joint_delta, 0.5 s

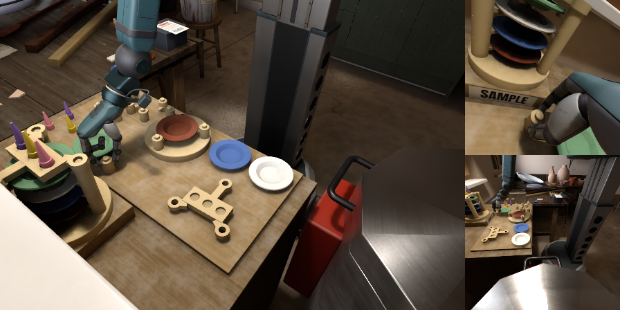R joints 9 87 76 -22 22, 664 -71 770, 10 21 -97, 89 -45 0, 11, tips 15 28 124, 15 66 125, 7 43 70. Torso joints 835. Camera 912 448 1294, -60 -40 -70, -60 80 5

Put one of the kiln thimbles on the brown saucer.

R477344786373491489t500503499i500497499m500500500
